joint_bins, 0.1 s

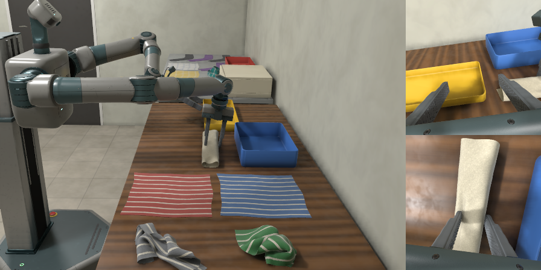R joints 93 6 -101 41 -76 91 -53, 770 -83 27, -11 0 -99, 99 -4 -11, 50. L joints 104 37 -114 125 -153 76 106, 711 152 128, 87 -2 -49, -1 -100 2, 109. Torso joints 574. Base. Camera 689 -1604 676, 2 93 -37, 100 -1 2

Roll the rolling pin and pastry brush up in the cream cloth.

128 128 128 128 128 128 128 99 128 128 128 128 128 128 128 218 128 128 128 128
